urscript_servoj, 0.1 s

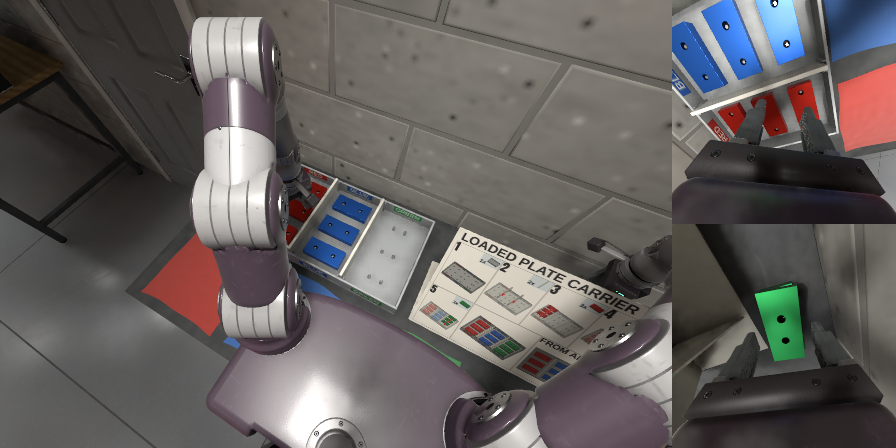R joints 27 53 22 61 0 44 75, 508 -416 87, 0 1 -100, 98 -21 -1, 74. L joints 29 25 19 119 1 17 30, 340 342 146, 1 0 -100, -86 50 -1, 50. Torso joints 779. Base. Camera 2 31 819, 44 24 -86, 48 -88 0
servoj([0.4715, 0.9315, 0.3856, 1.0626, 0.0063, 0.7671, 1.3053]) # right
rq_move(55) # right
servoj([0.5064, 0.4283, 0.3364, 2.0690, 0.0175, 0.2987, 0.5200]) # left
rq_move(121) # left
set_torso([0.779])
set_base([0.000, 0.000, 0.0000])

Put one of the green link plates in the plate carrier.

servoj([0.4736, 0.9280, 0.3892, 1.0657, 0.0019, 0.7550, 1.3090]) # right
servoj([0.5065, 0.4286, 0.3364, 2.0689, 0.0163, 0.2986, 0.5209]) # left
